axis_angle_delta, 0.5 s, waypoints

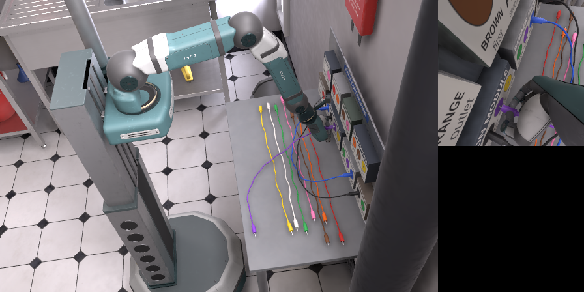R 671 88 108, 54 60 -59, 3 -72 -70, 0, tips 17 36 106, 18 58 108, 6 45 64. Camera 324 -976 1359, -4 64 -76, 99 -9 -13

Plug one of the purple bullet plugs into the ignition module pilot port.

position: 1.5 0.2 0.3; rotation: -0.09 -0.90 0.42 0.3; gripper: 0.0; thumb: 0.5 2.5 -1.7; index: 0.6 -2.4 -1.9; middle: 0.0 0.0 -0.1
